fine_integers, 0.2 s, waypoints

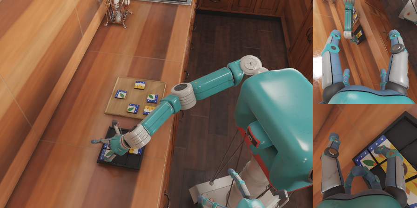R 715 -160 53, 57 -34 -75, -68 31 -66, 46, tips 0 -76 122, 36 0 123, 0 -17 79, -37 0 123. L 444 268 376, 14 -73 -67, -92 16 -37, 126, tips 0 73 123, 73 0 123, 0 -73 123, -73 0 123. Base. Camera 687 465 1076, -18 -61 -77, -96 28 0
71460,-16014,5278,-14080,22642,-9023,4556,0,-7621,12181,3638,0,12335,0,-1725,7912,-3670,0,12326,44407,26762,37557,15092,-21072,10524,12610,0,7273,12311,7281,0,12307,0,-7281,12307,-7281,0,12307,0,0,0

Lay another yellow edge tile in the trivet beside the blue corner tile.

68822,-18225,6607,-13945,22722,-8953,4598,0,-7691,12206,3649,0,12329,0,-1732,7886,-3618,0,12369,44382,26683,37578,15096,-21083,10531,12610,0,7274,12311,7282,0,12307,0,-7282,12307,-7282,0,12307,2,-1,-1
